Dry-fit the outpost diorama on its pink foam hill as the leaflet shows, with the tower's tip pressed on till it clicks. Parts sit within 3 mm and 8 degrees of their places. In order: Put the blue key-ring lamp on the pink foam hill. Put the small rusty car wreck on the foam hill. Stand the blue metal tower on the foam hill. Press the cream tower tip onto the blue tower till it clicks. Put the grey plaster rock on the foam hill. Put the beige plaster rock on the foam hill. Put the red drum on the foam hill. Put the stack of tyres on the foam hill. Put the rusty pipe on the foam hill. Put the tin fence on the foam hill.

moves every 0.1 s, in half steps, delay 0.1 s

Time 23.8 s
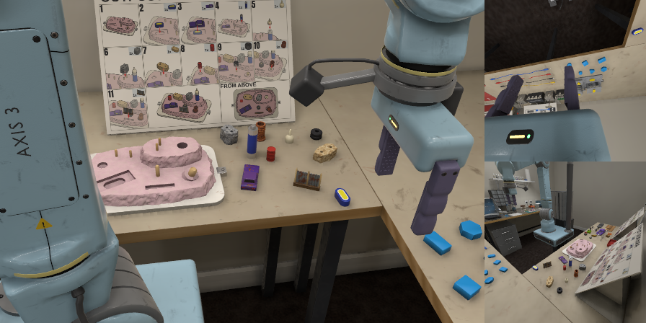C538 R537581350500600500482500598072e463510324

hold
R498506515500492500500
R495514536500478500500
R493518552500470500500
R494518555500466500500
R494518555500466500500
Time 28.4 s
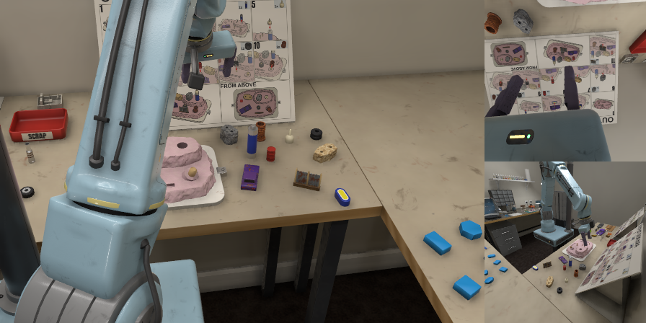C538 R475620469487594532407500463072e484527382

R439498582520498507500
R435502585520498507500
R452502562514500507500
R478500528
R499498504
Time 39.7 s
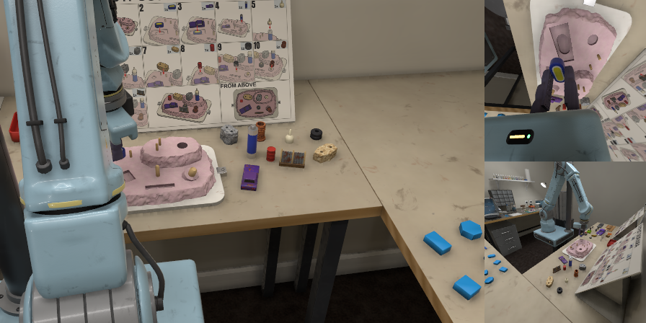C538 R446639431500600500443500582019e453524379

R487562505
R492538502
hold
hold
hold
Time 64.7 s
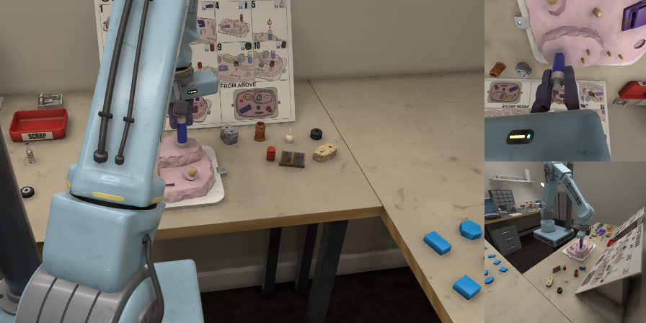C538 R473637450500600501410500457019e482532389

hold
hold
hold
R502502499
R501506498
R499508498
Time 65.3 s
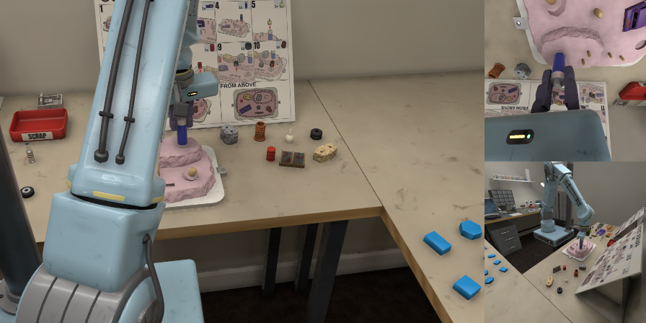C538 R473638450500600500410500457019e482532390

R499510498
R499510498
R499508498
hold
R499502498
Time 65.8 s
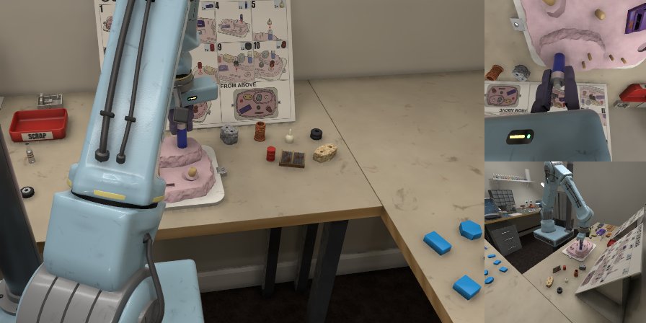C538 R473640450500600501410500457019e482533391

hold
hold
R499502498498500501515
R499502498498500501511
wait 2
R500496500
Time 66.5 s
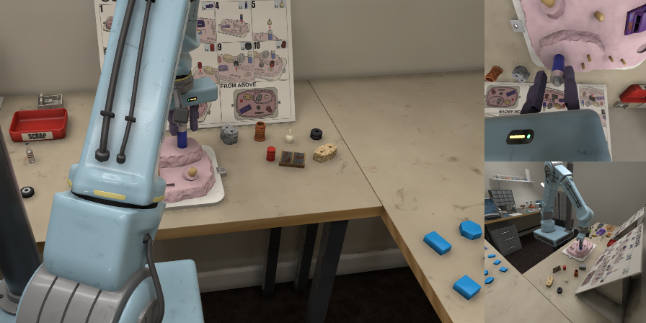C538 R473640450500600500410500457030e482533391

R498492501
R496480499
R498466501
R500456500
R500454500
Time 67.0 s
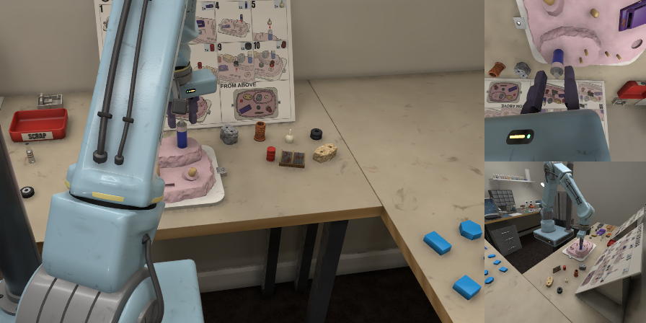C538 R472635450500600500410500457030e481531389

R498464501
R498482501
R500496500
hold
hold
R539500521500502500500
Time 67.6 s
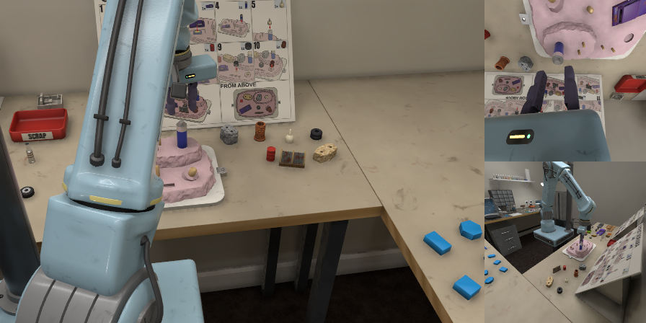C538 R472629450500600500410500457030e481528385

R577500540500504500500
R594500544498506501500
R589502539500504500500
R582514536500504500500e534530526
R580530537500504500500
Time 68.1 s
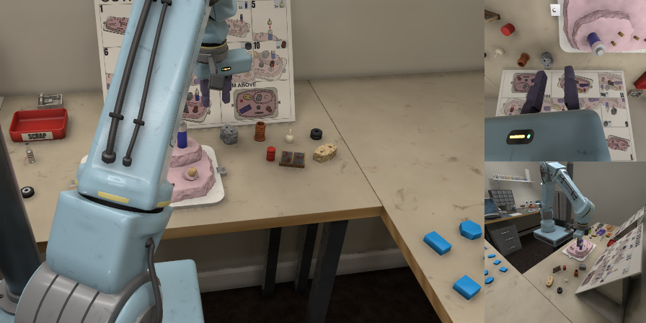C538 R490628458500600499408500460030e489534390

R575538534500504500500
R577540532
R577538534502504499500
R577536534
R577534532500504500500
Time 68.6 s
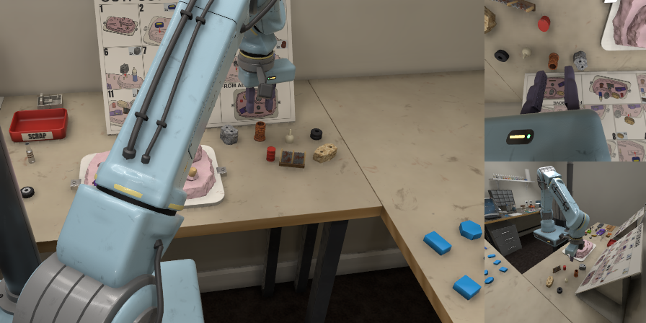C538 R511638468500600499407499463030e500546398

R574534528500504500500
R549530520
R523526510
R512524505
R511526503
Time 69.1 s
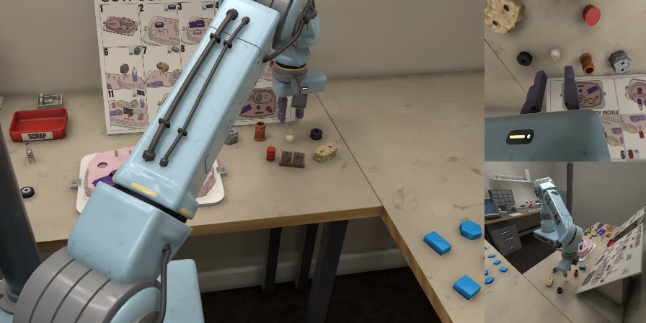C538 R526646474499600499406499465030e508558404

R507514504
R501504502
hold
R500500500
R500502500
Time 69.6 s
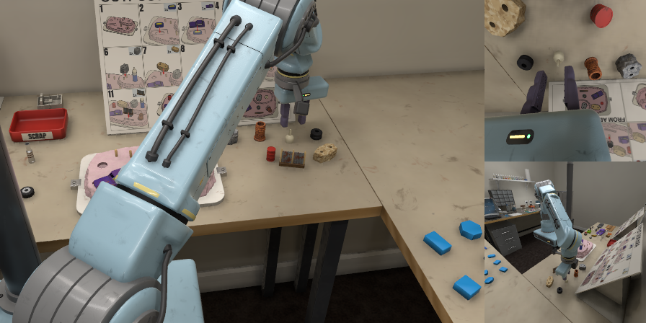C538 R528650475500600500406499465030e509561405

R500510500
R500518500
R501522502502500499500
R501520502
R500522500
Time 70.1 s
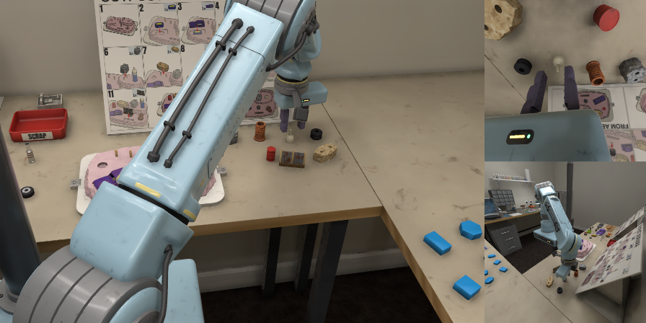C538 R528653475500600500406500465030e509562406

R500524500
R500524500
R500522500
R500514500
hold
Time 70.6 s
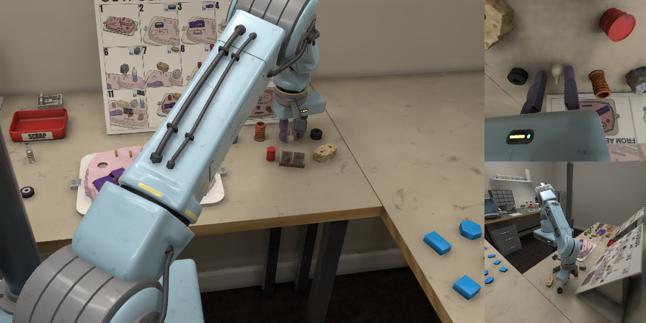C538 R528660475500600500406500465030e510565407

hold
R500500500500500500480
hold
hold
hold
hold
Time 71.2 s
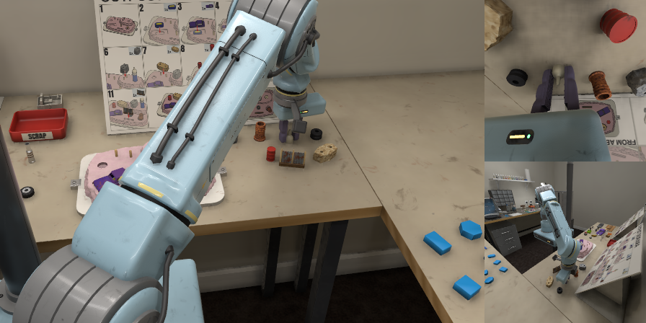C538 R528660475500600500406500465018e510566407

hold
hold
hold
R502484499
R502468499
R500460500
